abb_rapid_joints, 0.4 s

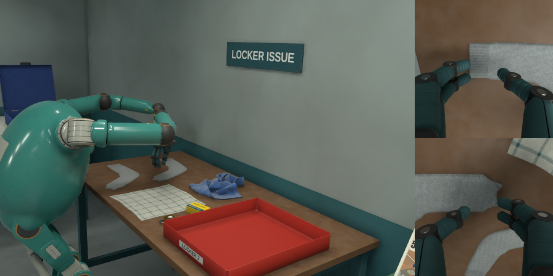R joints 101 39 -67 88 86 -95 -140, 512 -40 881, -2 -2 -100, -86 -51 3, 40, tips 0 -29 145, 12 28 146, -12 28 146. L joints 108 52 -84 67 -93 72 -57, 683 210 884, 26 4 -97, -12 -99 -7, 39, tips 0 29 146, 12 -27 147, -12 -27 147. Torso joints 417. Base. Camera -387 -1770 1472, 55 81 -23, 83 -56 3
T_ROB_R: MoveAbsJ [101.3,39.1,-66.7,88.3,86.2,-95.4,-140.0], vmax, fine, tool0;
T_ROB_R: g_MoveTo 39.6;
T_ROB_R: Set_thumb [0.0,-29.2,145.2];
T_ROB_R: Set_index [11.5,27.5,146.2];
T_ROB_R: Set_middle [-11.5,27.5,146.2];
T_ROB_L: MoveAbsJ [108.0,51.9,-84.4,67.4,-93.1,72.4,-56.7], vmax, fine, tool0;
T_ROB_L: g_MoveTo 39.3;
T_ROB_L: Set_thumb [0.0,28.9,145.6];
T_ROB_L: Set_index [11.5,-27.4,146.5];
T_ROB_L: Set_middle [-11.5,-27.4,146.5];
Set_torso [416.8];
Set_base [0.0,0.0,0.0];

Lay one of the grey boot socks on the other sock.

T_ROB_R: MoveAbsJ [100.6,38.9,-67.1,88.5,85.4,-94.6,-140.7], vmax, fine, tool0;
T_ROB_R: g_MoveTo 39.8;
T_ROB_R: Set_thumb [0.0,-29.5,145.2];
T_ROB_R: Set_index [11.5,27.8,146.3];
T_ROB_R: Set_middle [-11.5,27.8,146.3];
T_ROB_L: MoveAbsJ [107.3,50.6,-84.6,65.7,-94.0,70.9,-57.7], vmax, fine, tool0;
T_ROB_L: g_MoveTo 40.1;
T_ROB_L: Set_thumb [0.0,29.7,145.1];
T_ROB_L: Set_index [11.5,-27.7,146.3];
T_ROB_L: Set_middle [-11.5,-27.7,146.3];
Set_base [0.1,0.0,0.0];
